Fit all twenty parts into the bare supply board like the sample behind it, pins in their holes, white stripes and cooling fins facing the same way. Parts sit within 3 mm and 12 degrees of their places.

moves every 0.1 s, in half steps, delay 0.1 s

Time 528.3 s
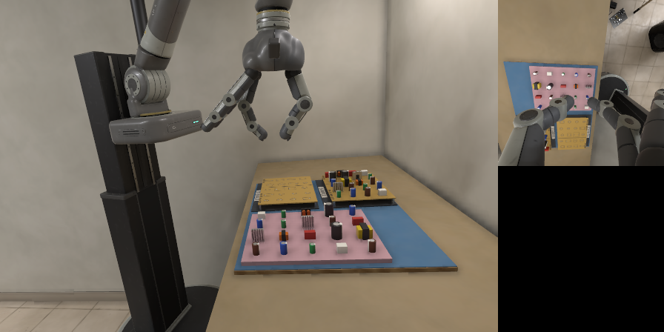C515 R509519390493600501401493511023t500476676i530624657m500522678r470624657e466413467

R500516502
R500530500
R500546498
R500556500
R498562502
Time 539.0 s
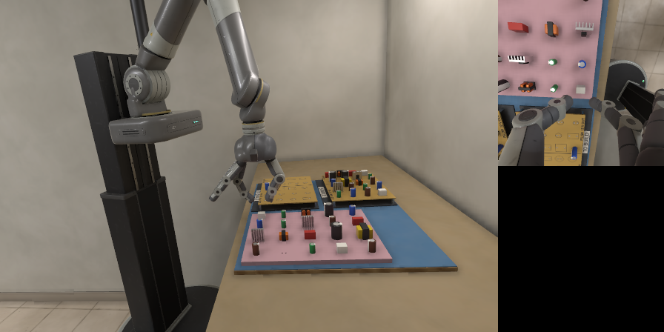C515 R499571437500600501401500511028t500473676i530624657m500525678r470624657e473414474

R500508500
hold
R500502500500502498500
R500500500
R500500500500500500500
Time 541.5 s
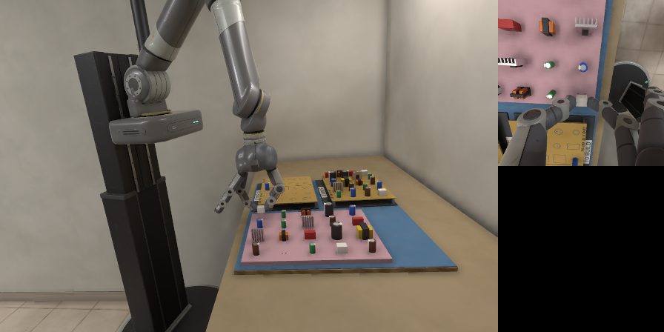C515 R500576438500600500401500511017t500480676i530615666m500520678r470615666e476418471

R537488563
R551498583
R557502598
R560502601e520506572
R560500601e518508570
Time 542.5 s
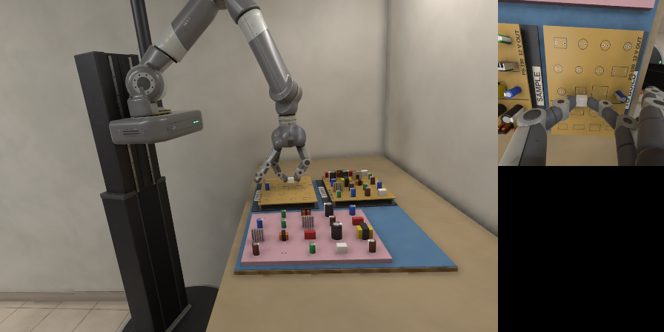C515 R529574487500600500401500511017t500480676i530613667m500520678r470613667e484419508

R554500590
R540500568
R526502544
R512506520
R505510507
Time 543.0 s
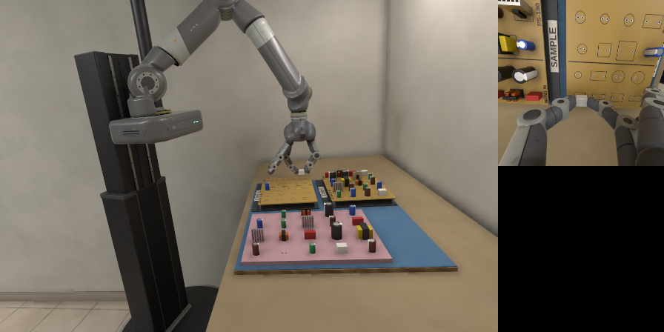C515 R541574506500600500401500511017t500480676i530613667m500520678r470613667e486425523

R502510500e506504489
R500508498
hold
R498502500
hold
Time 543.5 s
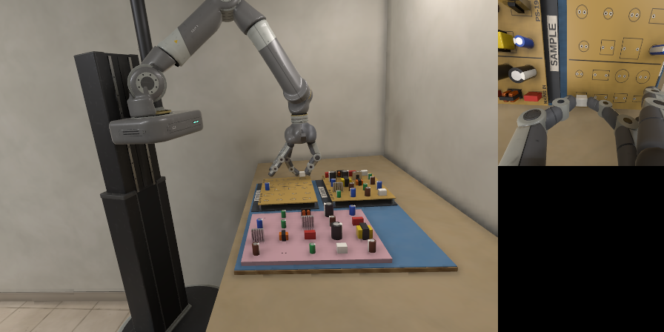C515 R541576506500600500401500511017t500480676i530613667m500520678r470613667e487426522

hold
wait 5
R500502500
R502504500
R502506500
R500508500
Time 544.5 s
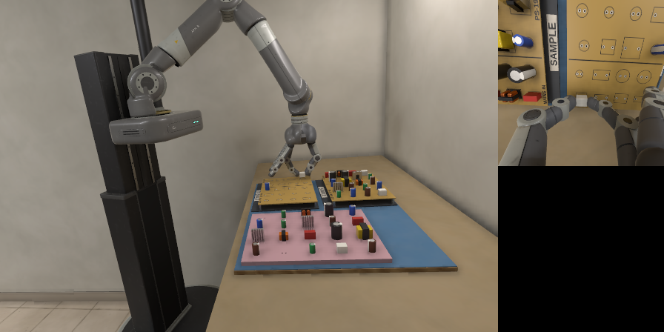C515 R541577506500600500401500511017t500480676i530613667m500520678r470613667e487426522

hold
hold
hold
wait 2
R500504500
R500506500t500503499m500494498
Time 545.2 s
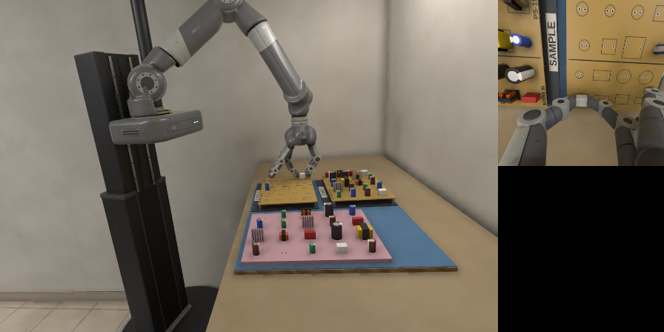C515 R541578506500600500401500511017t500480676i530613667m500520678r470613667e488427522

R500504500t500501500m500498500
R500502500t500499500m500501500
Rt500498500m500502500
Rt500497500m500503500
Rt500496500m500504500
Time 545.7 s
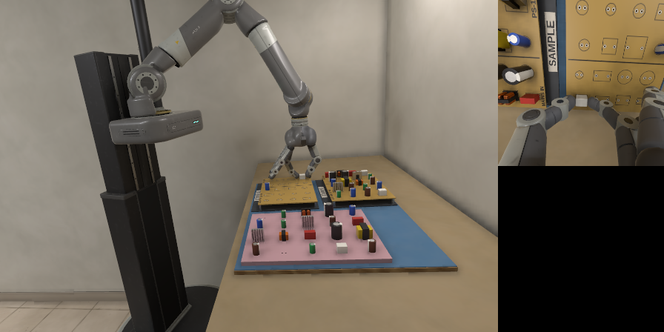C515 R541579506500600500401500511021t500478676i530613667m500522679r470613667e488428522

Rt500496500i500502498m500502500r500502498
Ri500507495r500507495
Ri500506496r500506496
hold
Ri500506495r500506495
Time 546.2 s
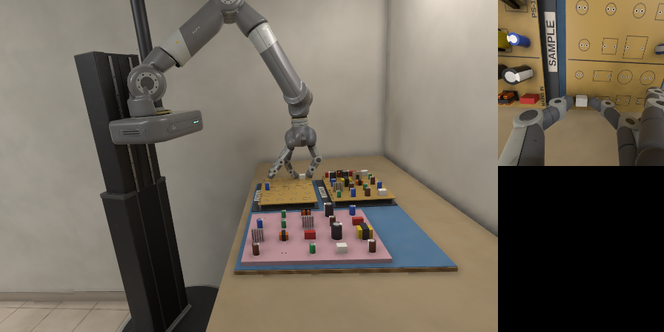C515 R541579506500600500401500511027t500474676i530617664m500524679r470617664e488428522

Ri500507494r500507494
R500498500i500506495r500506495
R500488500
R500474498
R501458492500502500500
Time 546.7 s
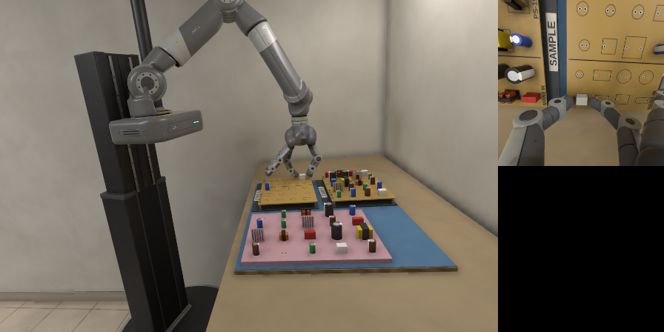C515 R541576506500600500401500511027t500474676i530625657m500524679r470625657e487426522

R504452479500504502500t500502499m500498499
R512466453500510502500
R521486423500516502500
R529498398501520504500m500499500
R531500383501522504500
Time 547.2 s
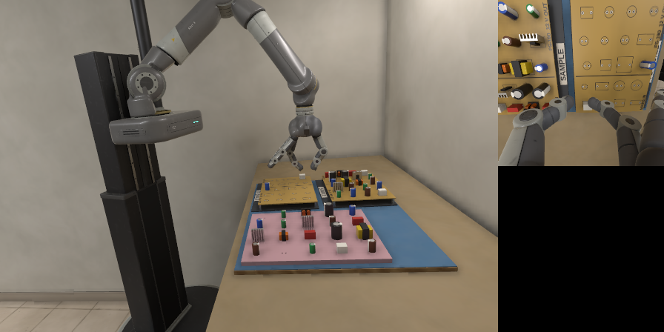C515 R544569493499600500402499520024t500475676i530625657m500523678r470625657e486423519

R532502379500522502500
R532500381500522502500e531532434
R532500381502524502500e529536432
R532500381502524502500e530544436
R531500383500524502500e528548436
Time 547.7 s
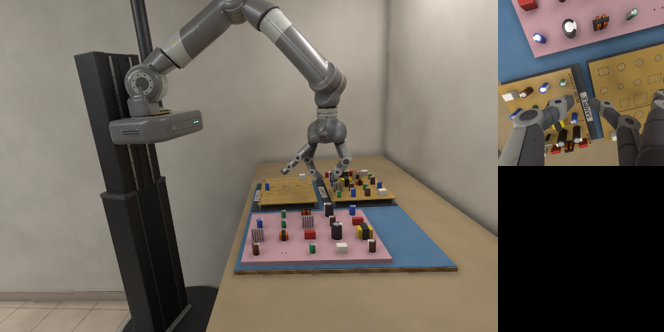C515 R553569460496600502409495541024t500475676i530625657m500522678r470625657e495433502

R531500385500522502500
R528502394500520502500
R523504409500518500500
R514510441500512498500
R507516470500506498500
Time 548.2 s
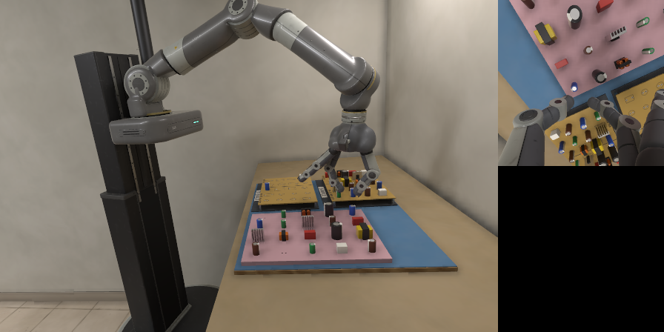C515 R561570432494600504419493558024t500475676i530625657m500522678r470625657e501447485

R505518491
R502514500
hold
hold
R500500500
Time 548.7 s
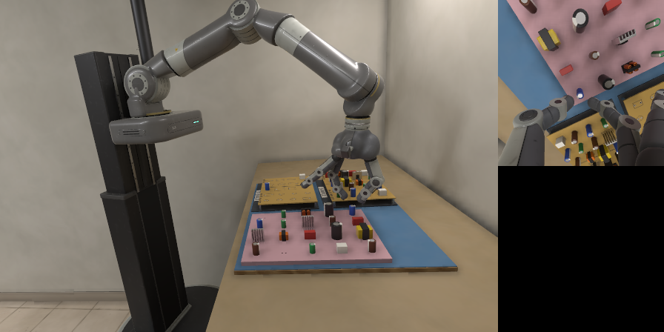C515 R561573430495600504420493559024t500475676i530625657m500522678r470625657e502451482

hold
hold
hold
R498508500
R498520500
R500532500
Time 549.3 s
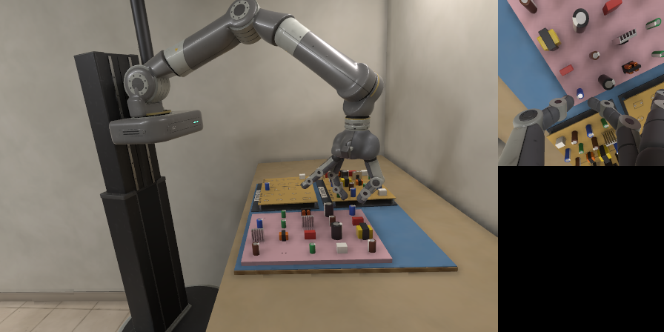C515 R561574430495600504420493559024t500475676i530625657m500522678r470625657e502451482

R500534500t500504500m500496500
R500528500
R500516500t500504500m500495500
R500508502t500504500m500495500
R500504502t500504500
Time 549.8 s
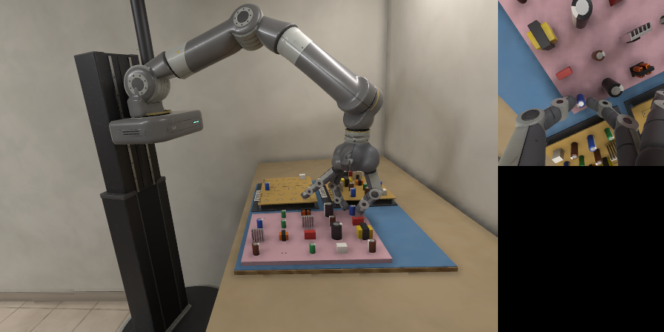C515 R561581430495600504420493559017t500479676i530625657m500518678r470625657e504456481

R500502500t500501500m500497499
Rt500502499i500496503m500495498r500496503
Ri500493506r500493506
Rt500504499i500493506m500494498r500493506
R500498500i500492506r500492506
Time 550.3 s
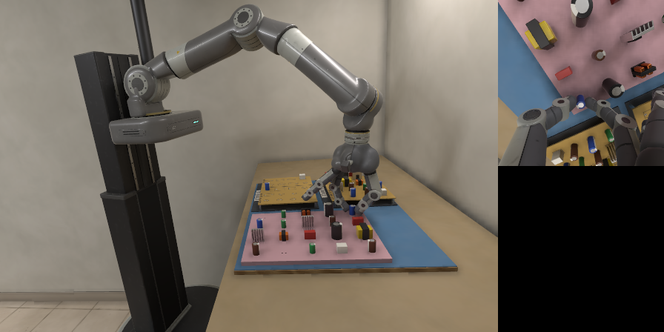C515 R561582430495600504420493559013t500480676i530621660m500516678r470621660e504456481

R500488500
R500478500
R498468502500494500500i500495503r500495503
R495466507500484502500i500494504r500494504
R491478518500462502500
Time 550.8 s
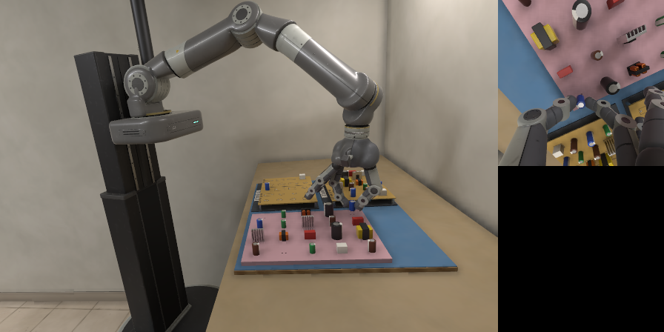C515 R561577430495600504419493558012t500481676i530612667m500516678r470612667e503453482

R485494529500438500500i500496502r500496502
R480498536500418500500
R475498541500406500500
R473500543500402500500e478454500
R475500543500402500500e475456496
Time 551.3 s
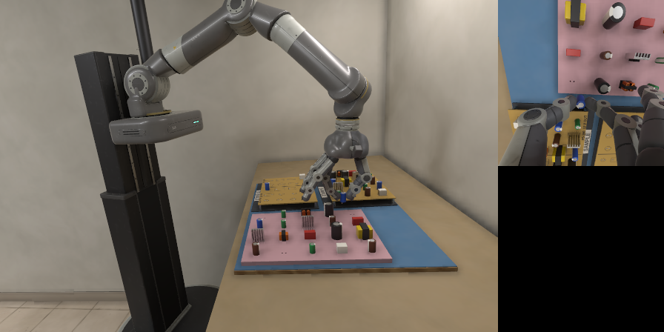C515 R557574438493600500400493499012t500481676i530605671m500516678r470605671e499444484

R475498543500402500500e475460498
R473500545500400502500e475462498
R473500545500400502500
R475500543500402500500
R475498543502404500500
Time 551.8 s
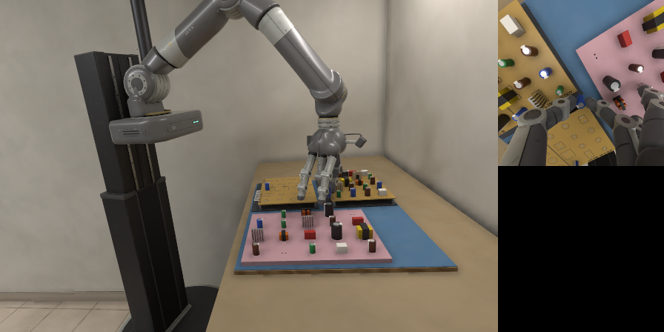C515 R549575450496600494444493417012t500481676i530606671m500516678r470606670e493432483

R473498543502402502500
R473500541500402502500
R473500541500402500500
R475500541502406500500
R476500539502412500500e477484472
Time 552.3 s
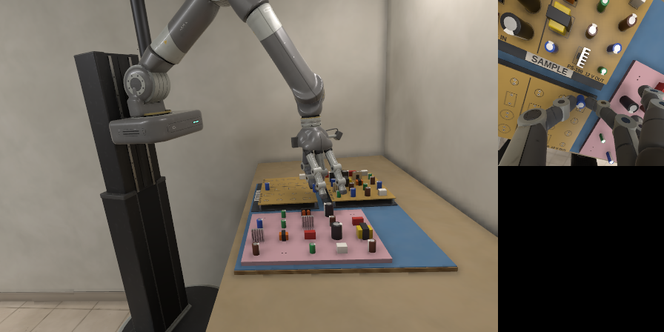C515 R542575462502600493535493406012t500481676i530606670m500516678r470606670e486425480

R481500530500430500500e482490477
R489500520500454500500
R493502509502476502500
R496506503
R500506498
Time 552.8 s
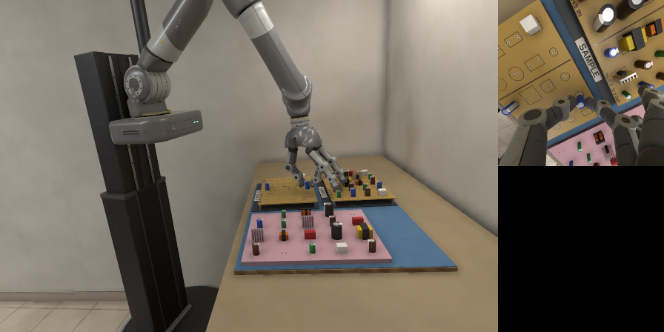C515 R538575469505600496580493440012t500481676i530606670m500516678r470606670e482422475

R500504500
R500502500500500500500
hold
R500500500
hold
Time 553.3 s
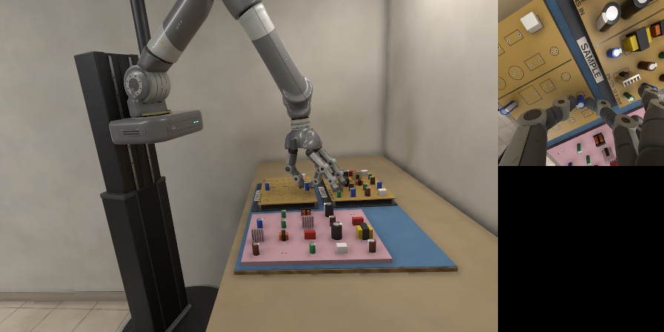C515 R538576469505600497580494441012t500481676i530606670m500516678r470606670e482423474

hold
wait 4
R500502500
R500506500
R500508500498500498500
R500508500
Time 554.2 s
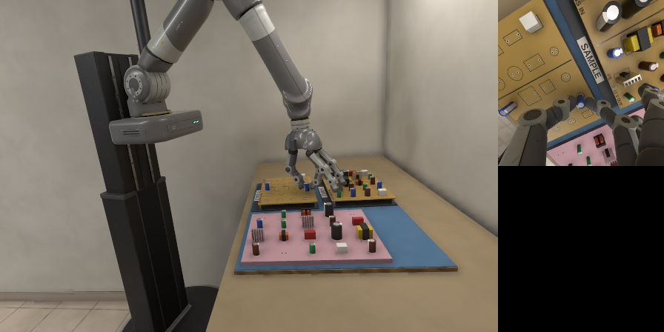C515 R538577469505600496580494440012t500481676i530606670m500516678r470606670e482423474

hold
hold
hold
hold
hold
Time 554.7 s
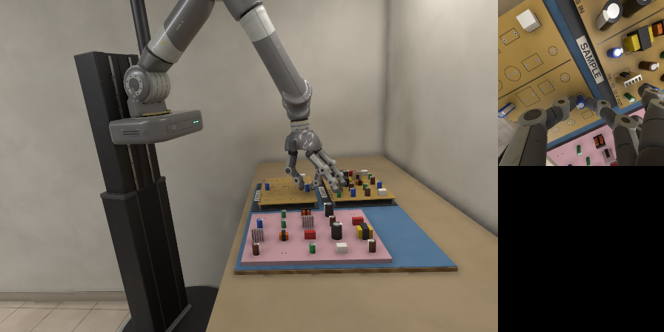C515 R538577469506600496580493441012t500481676i530606670m500516678r470606670e483424476

R500498500
R500494500
hold
R500498502
hold
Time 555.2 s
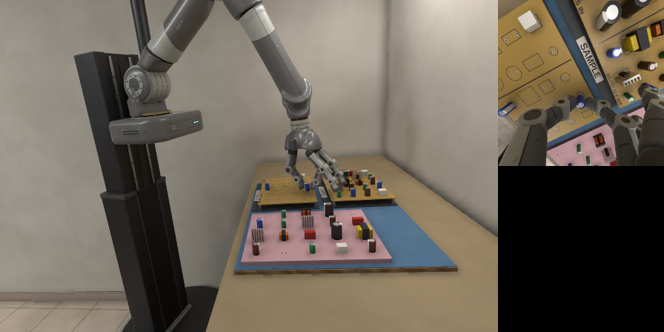C515 R538576469506600496580493441012t500481676i530606670m500516678r470606670e483423476

R500502500
R500506500
R500508500
hold
hold
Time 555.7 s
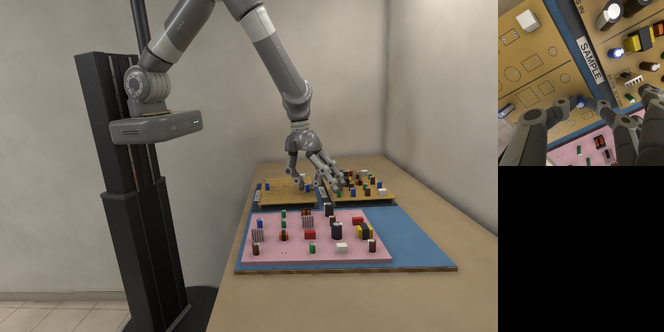C515 R538578469506600496580493441012t500481676i530606670m500516678r470606670e483424476

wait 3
R500504500
R500506500t500503499m500496499
R500506500t500501500m500499500
Rt500499500m500501500
Rt500497500m500502500
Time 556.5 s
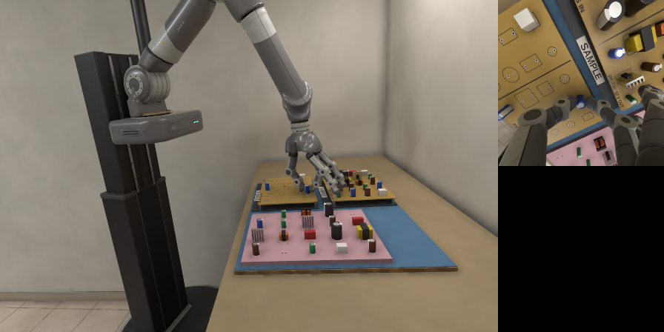C515 R538578469506600496580493441013t500481676i530606670m500517678r470606670e484425476

Rt500496500m500503500
hold
Ri500506496m500502500r500506496
Ri500512492r500512492
Ri500512492m500501500r500512492
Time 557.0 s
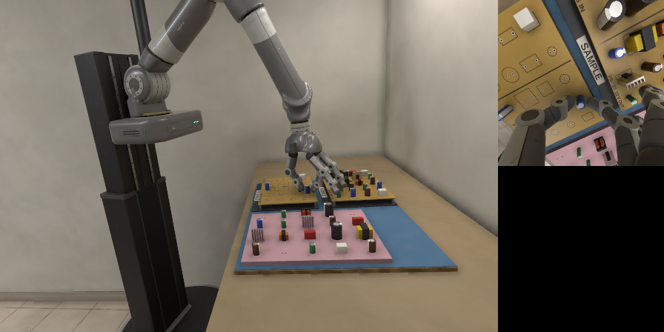C515 R538579469506600496580493441020t500477676i530608669m500520678r470608669e484425476

Ri500510493r500510493
R500498500i500508494r500508494
R500490500i500506495r500506495
R498478500
R498470500i500502498r500502498
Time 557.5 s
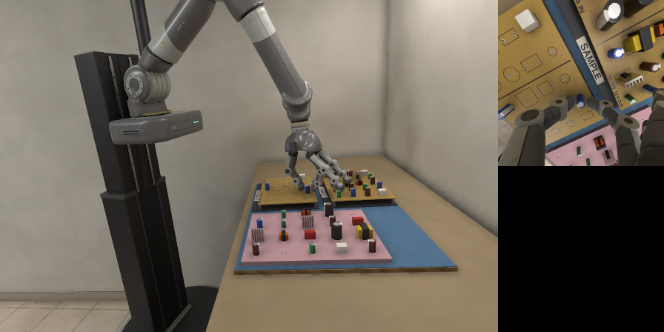C515 R538577469506600496580493441021t500477676i530623658m500521678r470623658e484424476

R499468496t500501500
R499478480500508502500
R495492458502518502500
R488500429502532502500
R483500403502544502500
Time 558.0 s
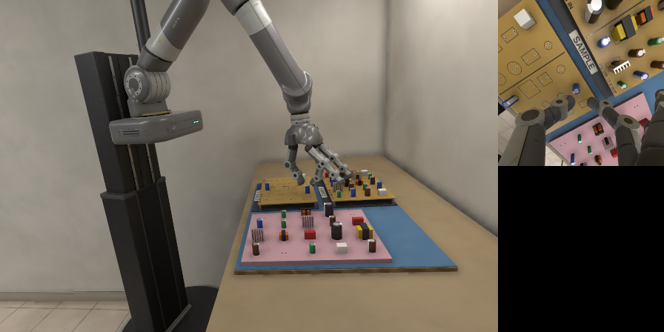C515 R537572463505600496574494433020t500477676i530624657m500521678r470624657e479421474

R481500390502550502500
R480500384502552502500
R480500384504554501500
R480500384504554501500
R480500384502552502500e489526447
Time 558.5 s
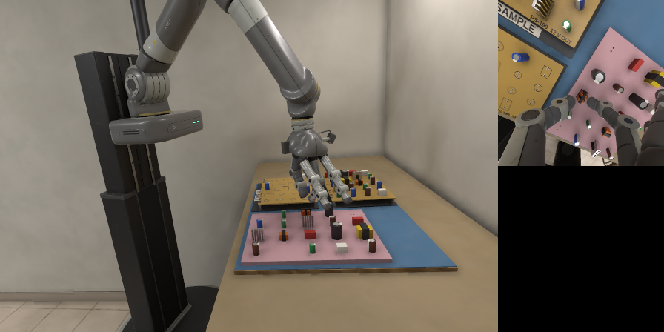C515 R532572432501600498533498406020t500478676i530624657m500521678r470624657e477424462

R480500386502550502500
R482500398502546500500
R486500417502538500500
R491502449500524500500
R498504476500510500500
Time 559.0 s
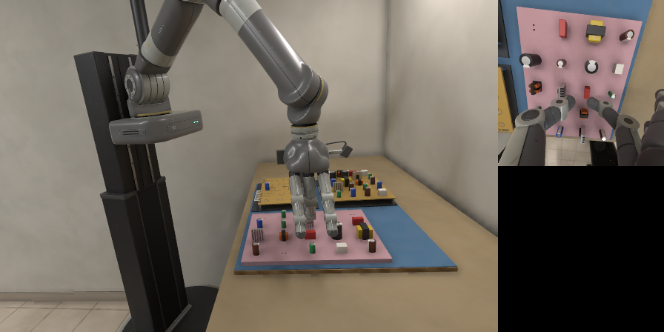C515 R527572405500600501492501400020t500478676i530624657m500521678r470624657e474431449

R499506494m500499500
R500506498498500498500
hold
hold
hold
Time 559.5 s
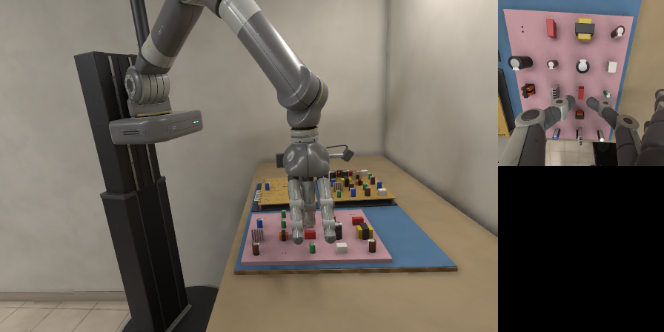C515 R527573404500600500489500401019t500478676i530624657m500520678r470624657e474433447

hold
R500510500
R500522500
R500532500
R500536500t500504500m500495500
R500530500t500505500
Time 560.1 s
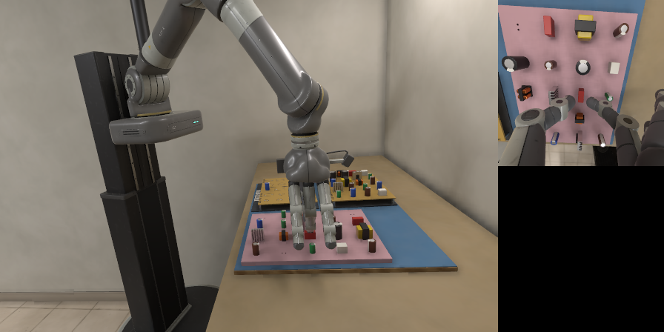C515 R527577404500600500489500401019t500478676i530624657m500520678r470624657e475435446

R500518500t500505500m500495500
R500510500t500505500m500496500
Rt500502499i500499501m500495498r500499501
Rt500503498i500494505m500494497r500494505
Ri500493506r500493506
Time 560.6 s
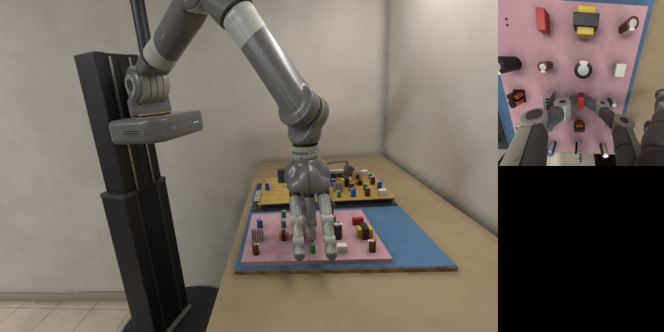C515 R527582404500600500489500401009t500483676i530624657m500515678r470624657e477439445

Rt500504499i500492506m500494498r500492506
Ri500492506r500492506
Ri500492506r500492506
R500488500t500504499i500493505r500493505
R500474502i500493505m500493498r500493505
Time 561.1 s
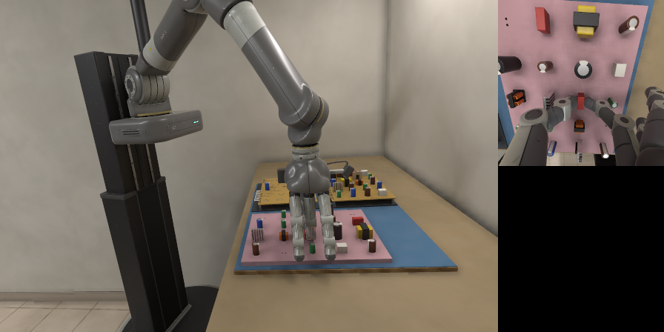C515 R527582404500600500489500401008t500483676i530613666m500514678r470613666e477439445

R499454508
R499444520
R502456546
R503480577
R505496601
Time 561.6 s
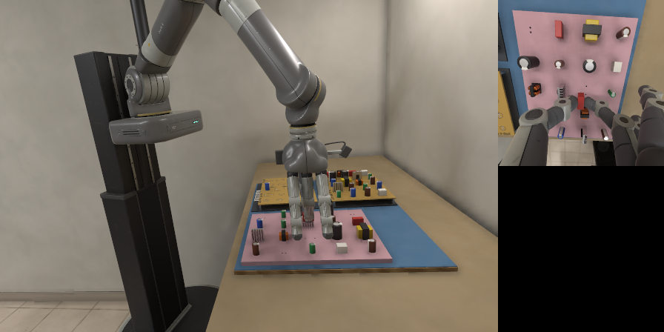C515 R527571411501600500489500401008t500483676i530606671m500514678r470606671e474428453

R504498615
R503500621e508472556
R505500623
R505500621
R505500621
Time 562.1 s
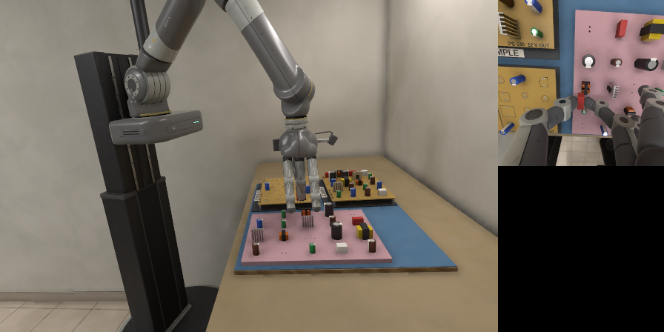C515 R528571440501600500489500401008t500483676i530606671m500514678r470606671e477421466

R503500621
R503500621502500502500
R505500621
R505500621
R505498621
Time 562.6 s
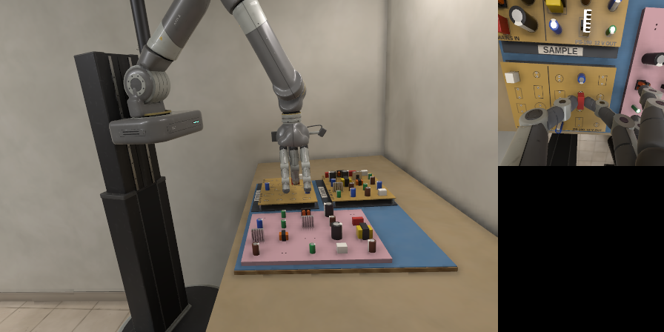C515 R529571473500600500489500401008t500483676i530606671m500514678r470606671e480417485

R502498617
R502502605
R503506589e506502546
R502516557e511510527
R501524528e517516513
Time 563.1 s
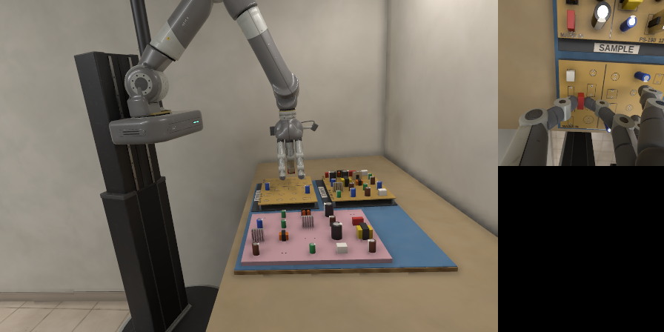C515 R530571503500600500489500401008t500483676i530606671m500514678r470606671e481416503

R501524508e515516504
R500516502e510510498
R500508500500500498500e506504497
hold
hold
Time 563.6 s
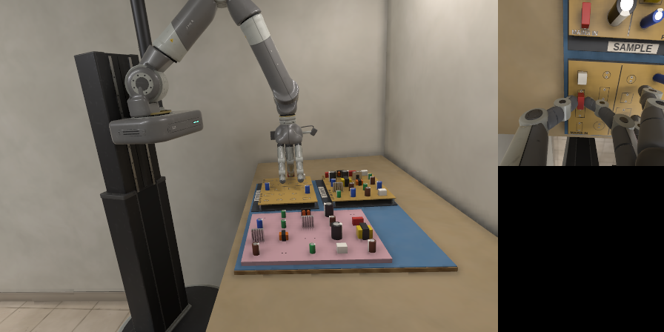C515 R531576507500600500489500401008t500483676i530606671m500514678r470606671e484420505

hold
hold
R498502498
R498506498
R500508498
R500508500
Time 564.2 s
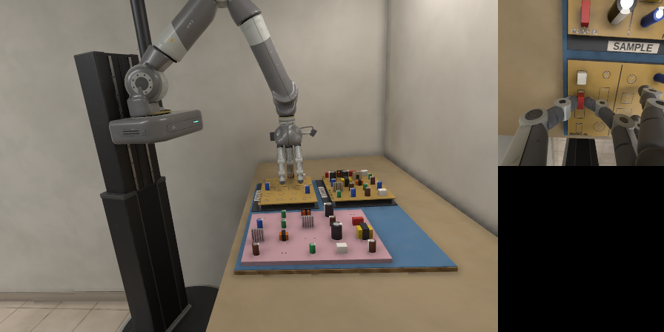C515 R530577507500600500489500401008t500483676i530606671m500514678r470606671e484420505

R500504500
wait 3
R500500500
hold
hold
R500504500
R500506500t500503499m500495498
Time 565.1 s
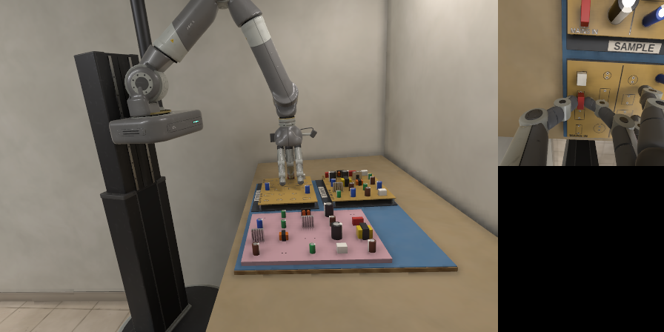C515 R530578507501600500489500401008t500483676i530606671m500514678r470606671e485421505

R500504500t500501500m500498500
R500502500t500499500m500501500
Rt500498500m500502500
Rt500496500m500503500
Rm500503500
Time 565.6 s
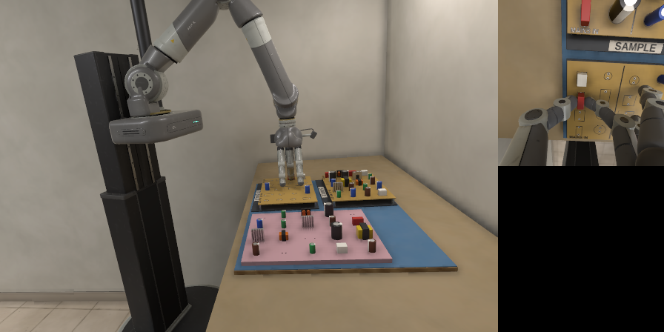C515 R530579507501600500489500401011t500482676i530606671m500516679r470606671e486421505

Ri500503498m500503500r500503498
Ri500511493r500511493
Ri500514490r500514490
Ri500511491r500511491
R500498500i500505496r500505496
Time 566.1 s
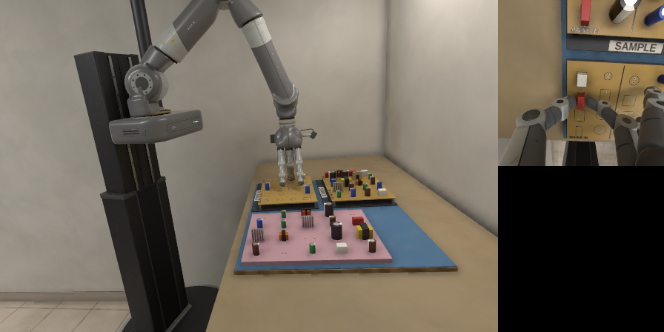C515 R530579507501600500489500401018t500478676i530616664m500519679r470616664e486421505

R500488500i500505496r500505496
R500476498
R501464492i500505496r500505496
R503458481t500497500m500503500
R513472455498500500500t500489500i500503497m500511500r500503497
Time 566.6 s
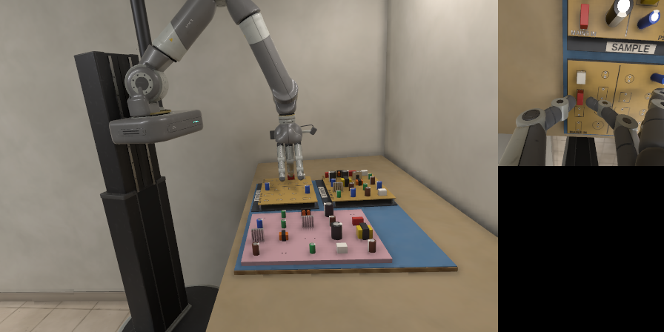C515 R530574506501600500489500401018t500478676i530622660m500519679r470622660e483418505

R520490426
R528500402498500502500i500503497r500503497
R529500387496500503500
R529500383496500501500i500504496r500504496
R531500383496500499500
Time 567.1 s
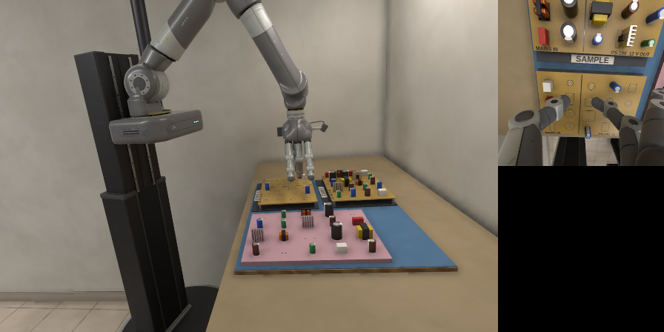C515 R536570485500600498489498401039t500468676i530622660m500530679r470622660e483418494

R530500381496500499500
R531500383494500501500i500504496r500504496
R531500383i500503497
R531500385496500499500e508532442
R529500383496500499500
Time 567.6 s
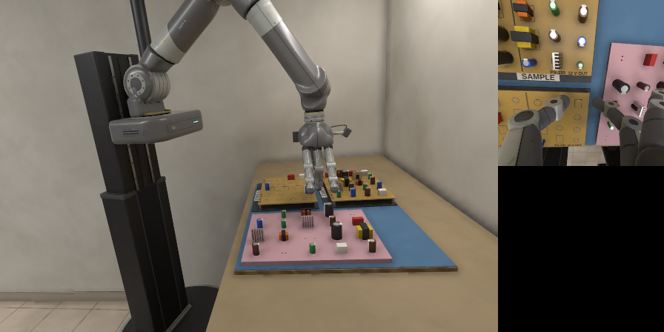C515 R545570453499600495490494401039t500468676i530622660m500530679r470622659e486425480

R529500383496500501500
R531500383494500501500
R531500385494502499500i500503497
R529500387
R526500394496500499500
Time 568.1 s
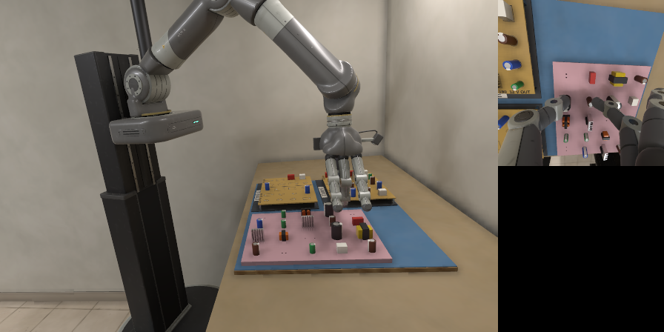C515 R554570417498600490489490401039t500468676i530621661m500530679r470622659e490440462

R522500417i500503497
R515502447496500499500
R508506474
R503510491i500503497
R500510498
